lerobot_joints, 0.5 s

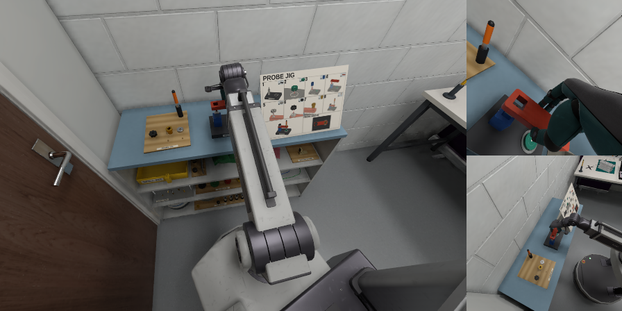R joints 17 106 32 -4 -66 1, 636 -179 164, 3 -6 -100, 94 -33 5, 34, tips 16 18 122, 25 67 123, 7 67 123, -8 28 64, -17 31 56. Torso joints 519. Camera 18 134 690, 51 -29 -81, -49 -87 0
{"j1.pos": 17.2, "j2.pos": 105.8, "j3.pos": 32.3, "j4.pos": -3.6, "j5.pos": -66.3, "j6.pos": 1.4, "grip.pos": 37, "thumb_x.pos": 15.6, "thumb_y.pos": 18.3, "thumb_z.pos": 122.0, "index_x.pos": 24.7, "index_y.pos": 67.2, "index_z.pos": 122.9, "middle_x.pos": 6.8, "middle_y.pos": 67.5, "middle_z.pos": 123.1, "ring_x.pos": -8.3, "ring_y.pos": 28.4, "ring_z.pos": 63.8, "little_x.pos": -17.4, "little_y.pos": 31.4, "little_z.pos": 56.3, "t1.pos": 519.0}

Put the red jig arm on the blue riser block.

{"j1.pos": 15.8, "j2.pos": 103.4, "j3.pos": 24.8, "j4.pos": -7.6, "j5.pos": -63.3, "j6.pos": 3.6, "grip.pos": 21, "thumb_x.pos": 19.5, "thumb_y.pos": 52.4, "thumb_z.pos": 109.9, "index_x.pos": 21.8, "index_y.pos": 49.2, "index_z.pos": 118.0, "middle_x.pos": 5.6, "middle_y.pos": 50.3, "middle_z.pos": 116.4, "ring_x.pos": -8.2, "ring_y.pos": 28.4, "ring_z.pos": 63.1, "little_x.pos": -16.8, "little_y.pos": 31.6, "little_z.pos": 57.3, "t1.pos": 519.1}
